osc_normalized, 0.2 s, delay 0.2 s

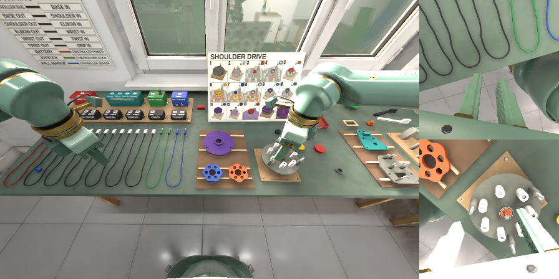R 472 -230 130, -1 0 -100, 87 -50 0, 70. L 416 304 158, 0 0 -100, -52 -85 0, 20. Base. Head 0 51. Camera 212 0 494, 63 0 -78, 0 -100 0

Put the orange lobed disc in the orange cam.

[-0.069, 0.238, -0.112, -0.008, 0.005, 0.256, -0.57, 0.000, 0.000, 0.000, 0.000, 0.000, 0.000, 0.64, 0.000, 0.000, 0.000, 0.000, 0.000]
